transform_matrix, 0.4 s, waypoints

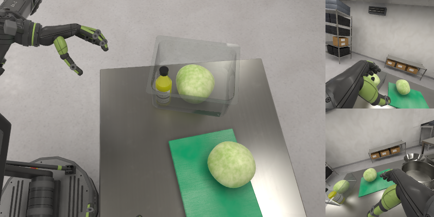R 494 -252 1216, 25 74 -62, 94 -34 -3, 96, tips 15 -12 123, 21 106 124, 4 106 125, -13 107 122, -28 104 102. L 452 134 1300, 61 -52 -60, -76 -61 -23, 77, tips 15 0 124, 21 -91 125, 4 -94 125, -13 -94 122, -28 -94 107. Camera 589 -371 1966, 5 46 -89, 100 -9 1
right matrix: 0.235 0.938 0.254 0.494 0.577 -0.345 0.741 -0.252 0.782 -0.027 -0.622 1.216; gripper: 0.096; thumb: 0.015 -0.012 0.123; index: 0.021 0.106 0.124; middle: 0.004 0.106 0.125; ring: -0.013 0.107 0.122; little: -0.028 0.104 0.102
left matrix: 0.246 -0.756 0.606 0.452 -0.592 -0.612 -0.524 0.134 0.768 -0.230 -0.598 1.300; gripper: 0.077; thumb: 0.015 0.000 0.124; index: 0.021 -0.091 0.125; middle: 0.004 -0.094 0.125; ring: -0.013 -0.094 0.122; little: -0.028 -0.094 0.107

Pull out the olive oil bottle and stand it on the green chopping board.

right matrix: 0.234 0.938 0.255 0.495 0.578 -0.345 0.740 -0.252 0.782 -0.026 -0.622 1.216
left matrix: 0.415 -0.684 0.600 0.510 -0.540 -0.716 -0.443 0.178 0.732 -0.140 -0.666 1.250; gripper: 0.057; thumb: 0.015 -0.011 0.124; index: 0.021 -0.085 0.125; middle: 0.004 -0.086 0.125; ring: -0.012 -0.085 0.122; little: -0.027 -0.087 0.109
